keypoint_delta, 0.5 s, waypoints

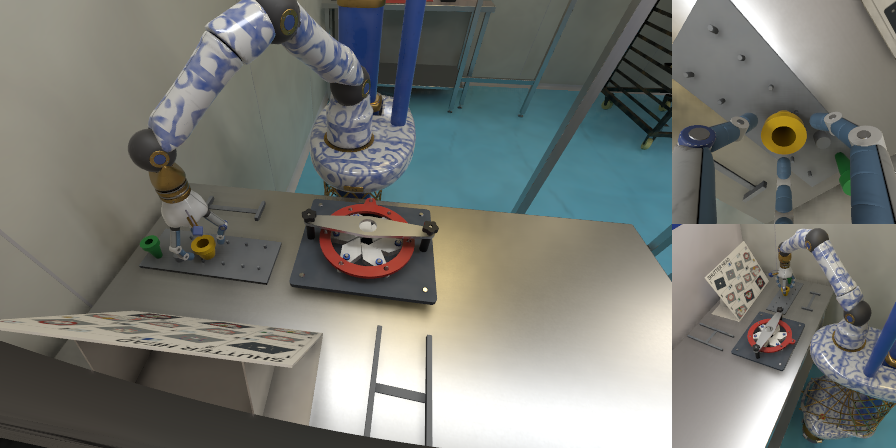R -325 557 465, 1 100 0, -99 1 -12, 67, tips 0 -42 146, 36 21 147, -36 20 147. Base. Camera 620, -1 73 68, 100 1 0

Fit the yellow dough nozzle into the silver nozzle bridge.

R500506500492501499508500501t500505500i495497500m505497500
